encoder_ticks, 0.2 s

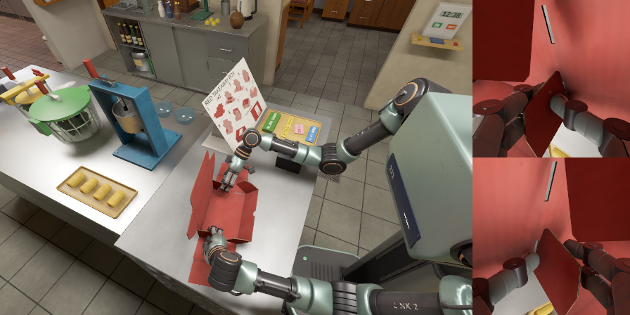R joints 20 3 85 40 -80 -99, 612 -124 30, 38 58 -72, -29 81 50, 22, tips 0 -20 146, 12 19 147, -12 18 147. L joints 19 -4 87 31 -79 -97, 607 82 31, 40 -56 -72, 26 83 -50, 0, tips 0 8 143, 12 -8 147, -12 -7 146. Torso joints 737. Base. Camera 451 344 796, 14 -63 -76, -98 -20 -1
2277,2086,3013,2498,1143,923,22,0,-20,146,12,19,147,-12,18,147,2260,2006,3042,2405,1146,950,0,0,8,143,12,-8,147,-12,-7,146,737,0,0,2048

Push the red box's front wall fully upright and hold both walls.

2287,2101,3050,2509,1074,1047,48,0,-37,146,12,36,147,-12,35,147,2263,2007,3031,2404,1145,949,0,0,7,143,12,3,142,-12,0,143,737,0,0,2048
